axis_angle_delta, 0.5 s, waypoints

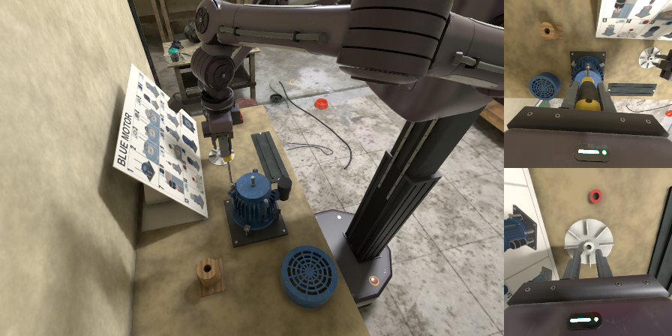R 534 -337 64, 1 0 -100, -100 1 -1, 26. L 541 -5 367, 1 0 -100, -8 -100 0, 32. Base. Camera 577 473 821, -14 -65 -75, -97 25 -3

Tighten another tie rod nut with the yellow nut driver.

right position: 0.0 0.0 0.0
left position: -0.1 -0.1 -0.7; rotation: -0.01 -0.01 -1.00 31.5; gripper: 0.0
